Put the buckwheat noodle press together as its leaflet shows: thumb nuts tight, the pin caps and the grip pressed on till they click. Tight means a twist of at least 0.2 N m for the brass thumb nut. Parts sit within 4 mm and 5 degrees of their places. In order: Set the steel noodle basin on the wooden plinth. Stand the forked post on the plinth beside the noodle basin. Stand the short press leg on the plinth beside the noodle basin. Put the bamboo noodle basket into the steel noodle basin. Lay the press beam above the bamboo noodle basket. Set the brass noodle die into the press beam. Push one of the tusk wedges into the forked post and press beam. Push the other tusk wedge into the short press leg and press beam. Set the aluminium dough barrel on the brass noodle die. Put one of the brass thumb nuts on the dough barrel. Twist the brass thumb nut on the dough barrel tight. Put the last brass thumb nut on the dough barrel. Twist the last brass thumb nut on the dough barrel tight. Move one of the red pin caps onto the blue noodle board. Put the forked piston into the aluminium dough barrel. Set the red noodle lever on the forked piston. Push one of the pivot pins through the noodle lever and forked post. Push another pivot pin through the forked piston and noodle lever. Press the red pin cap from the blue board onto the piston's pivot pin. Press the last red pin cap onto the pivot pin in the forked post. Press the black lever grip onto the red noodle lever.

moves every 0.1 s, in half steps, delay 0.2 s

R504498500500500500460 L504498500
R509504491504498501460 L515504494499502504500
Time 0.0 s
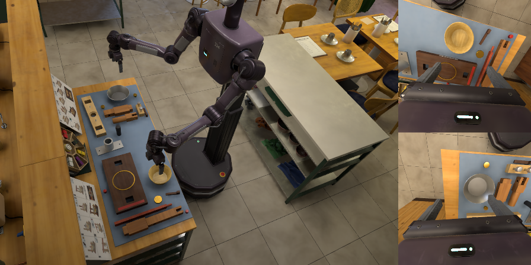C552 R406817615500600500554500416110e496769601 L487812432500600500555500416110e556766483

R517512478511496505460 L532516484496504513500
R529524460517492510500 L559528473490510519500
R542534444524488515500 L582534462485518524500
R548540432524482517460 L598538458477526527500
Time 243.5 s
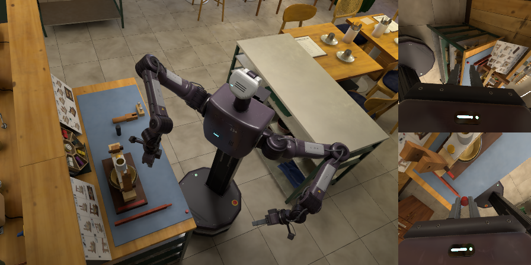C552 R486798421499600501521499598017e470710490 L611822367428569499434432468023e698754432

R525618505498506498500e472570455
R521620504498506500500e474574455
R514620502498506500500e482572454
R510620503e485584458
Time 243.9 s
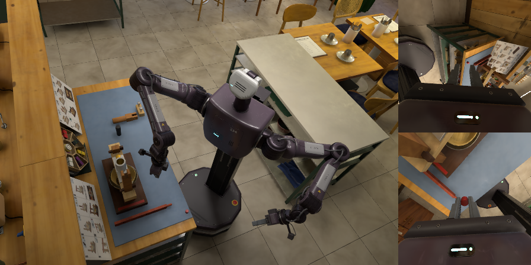C552 R493824421500600501527499596017e464724480 L611822367428569499435432468023e698754432

R506618503498502500500e488586465
R504604503e489588479
R502586502e491590491
R500566502
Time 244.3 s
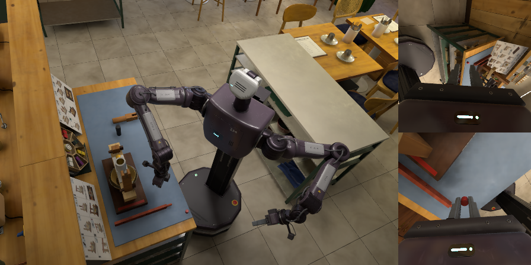C552 R495850421500600500529500596017e462743473 L611822367428569499434432468023e698754432

R499548504500500500500
R498524502
R500506502
hold
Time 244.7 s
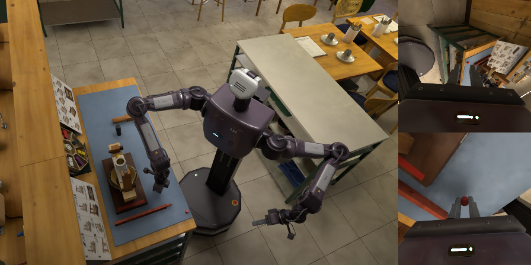C552 R495864421500600500529500596017e461752471 L611822367428569499435432468023e698754432

hold
R498510502
R498522502500500502500
R499524504
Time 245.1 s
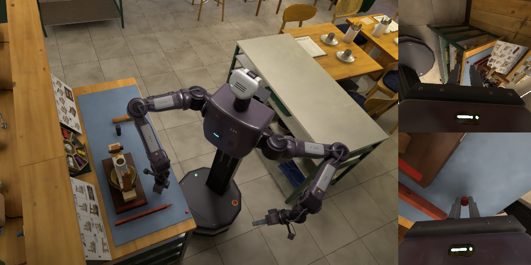C552 R496864421500600500529500596017e461753471 L611822367428569499435432468023e698754432

R499520504
R498512502
R500504502498500500500
hold
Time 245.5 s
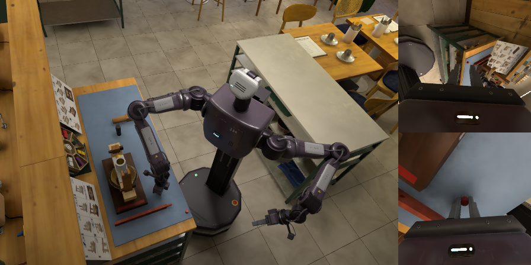C552 R495870421499600501529500596017e462755470 L611822367428569499435432468023e698754432

hold
R500498502500500500515
hold
hold
hold
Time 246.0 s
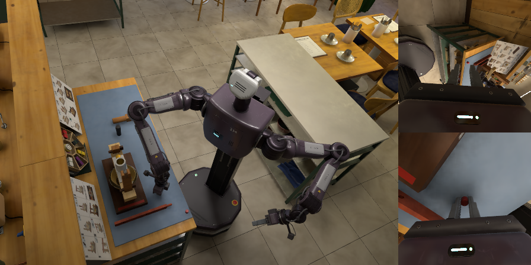C552 R495870421499600500529500596017e462755470 L611822367428569499435432468023e698754432

hold
hold
R500496502
R500480502
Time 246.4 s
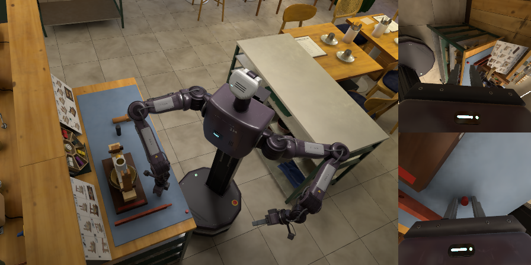C552 R495870421499600500529500596032e462755470 L611822367428569499435432468023e698754432

R498462502
R498454502
R500452504500500500528
R500448502
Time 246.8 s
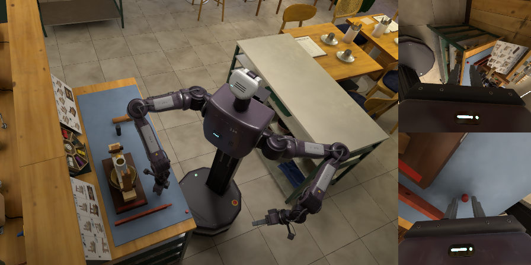C552 R495863421499600500529501596032e461752472 L611822367428569499435432468023e698754432

R500448502e499468508
R500456502
R500464502
R500480502
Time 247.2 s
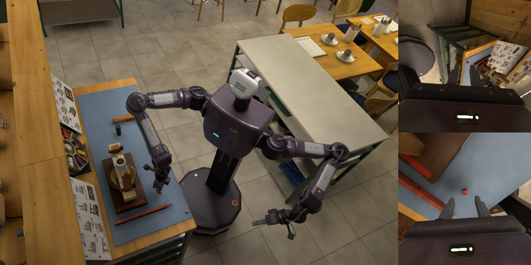C552 R495852421499600500529501596060e461746475 L611822367428569499435432468023e698754432

hold
hold
hold
hold
B500500497
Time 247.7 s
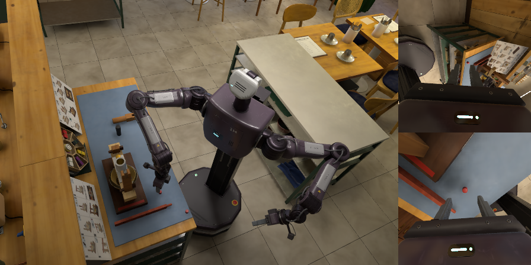C552 R495849421499600500529500596060e460744475 L611822367428569499435432468023e698754432

B500500490
B500500479
B500500467
B500500457
B500500448
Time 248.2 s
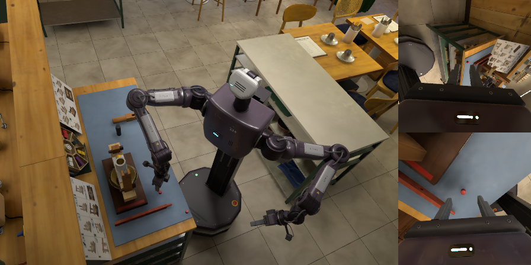C552 R493849425499600500534500594060e460744483 L606822366428569503433432471023e695754425

B501499440
R500498504 B501499434
B500500429
B500500425
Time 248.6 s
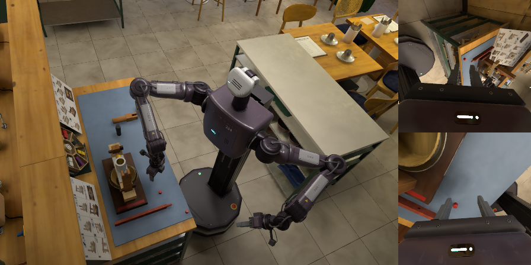C552 R485849442499600500549500587060e462744506 L586822365429569515429432482023e683754407

B500500424
B500500424
B500500426
B500499429
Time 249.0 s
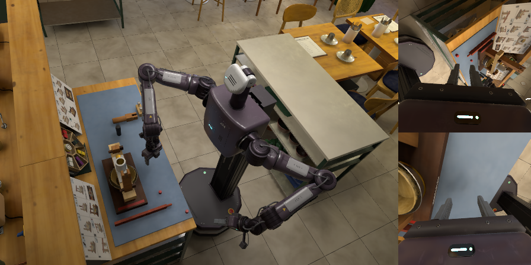C552 R478849467499600500568500573060e472744534 L559822368435569531427432499023e663754387

B500499435
B501500441
B501500449
B500500459
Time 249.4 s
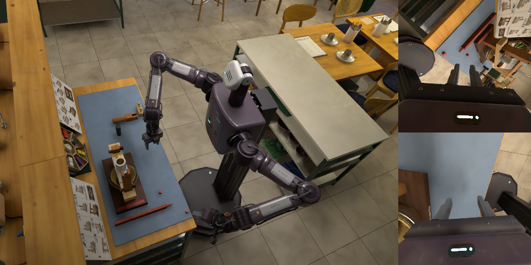C552 R478849491499600501582500557060e485744557 L535822377443569544428432515023e642754373

B500500469
B500500480
B500500491
hold
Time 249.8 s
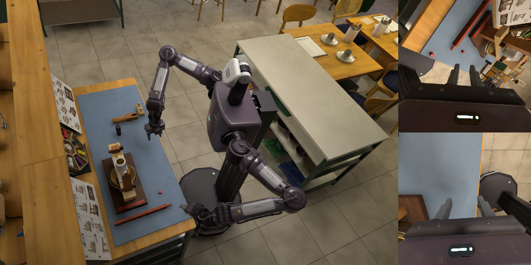C552 R479849503499600501588501547060e493744567 L523822383448569550431432523023e630754368

hold
R495488509492488501500
R486476520484476500500
R478464535478464503500
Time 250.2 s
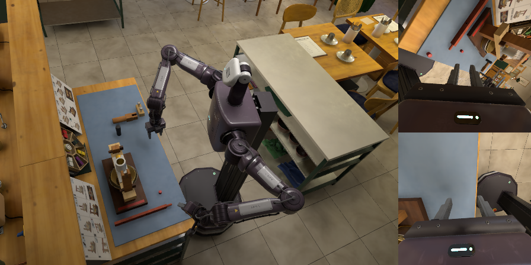C552 R479849504499600500588501548060e494744569 L523822384449569551431432523023e630754368

R469456544473454507500
R462454553471448514500
R455456560472446520500
R450464567477448527500
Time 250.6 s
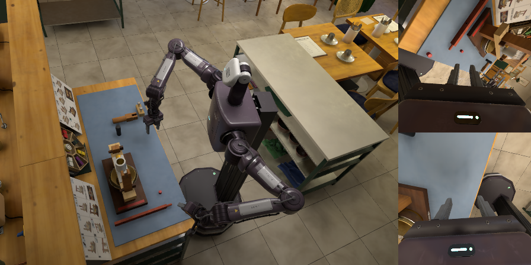C552 R473841512498598482569515570060e508743587 L523822384449569551431432524023e630754368

R445476573484450534500
R443486578495452539500
R441494580503454542500
R441502578510456545500
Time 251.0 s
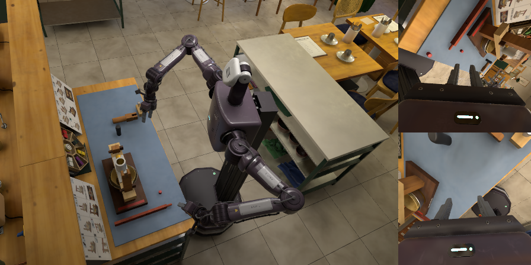C552 R461834527487593464532538587060e525747600 L523822384449569551431432524023e630754368

R445508577518458544500
R449518573525460541500
R449526563531462538500
R459534543532468532500e492512499
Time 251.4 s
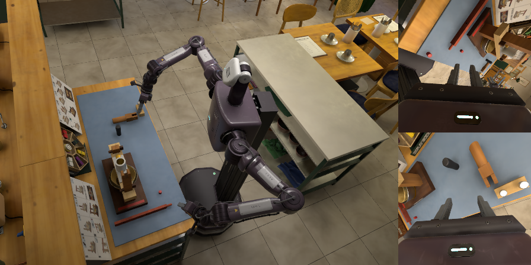C552 R448835544469589466489532594060e532750603 L523822384449569551431432524023e630754368

R469538524529474525500e485514496
R481532510522482517500
R490520501514488512500
R498510498507494507500
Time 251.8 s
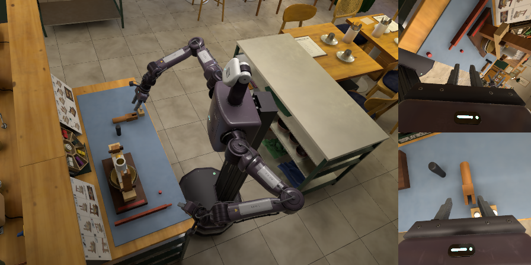C552 R439843553457587477463506593060e529752602 L523822384449569550431432524023e630755368

R502502500502498502500
hold
hold
R496516497
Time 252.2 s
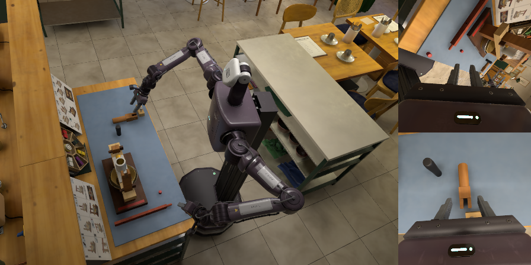C552 R439845553454586479458500591060e529753602 L523822384449569550431432524023e630755368

R489536493
R485552494
R481554492
R483554492e465522476
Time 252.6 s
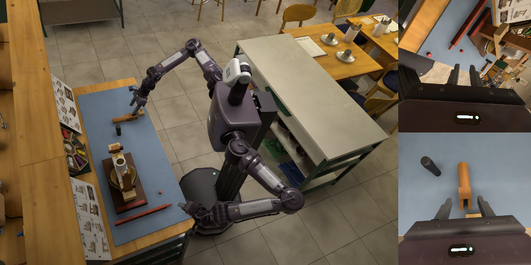C552 R437851552454586479459500591060e523754599 L523822384449569550431432524023e630755368

R485552492e471530479
R489542495e473520481
R494528497e482512486
R496510497
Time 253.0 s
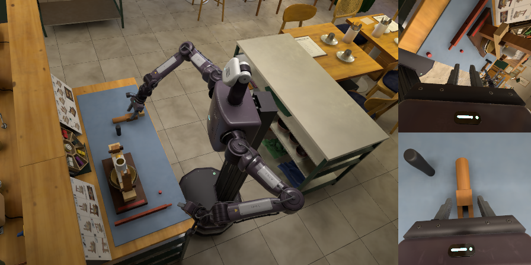C552 R433863550455587479459500591060e516758595 L523822384449569550431432524023e630754368

hold
R502498500
R502498502500500500460
R502498502500500500460
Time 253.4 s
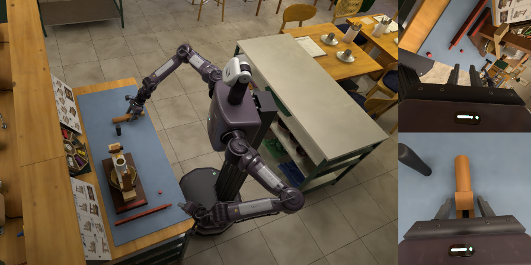C552 R432866549454586479459500591060e515759594 L523822384449569551431432524023e630754368

R502498500500500500460
hold
hold
R502500500500500500460
R502500500500500500490
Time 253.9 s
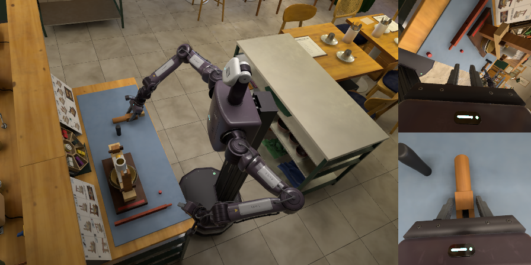C552 R432866549454587479459500591040e515759594 L523822384449569551431432524023e630754368

R502500502500500500490
R502500502500500500490
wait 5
R502476500498500500500
R500450496496502499500
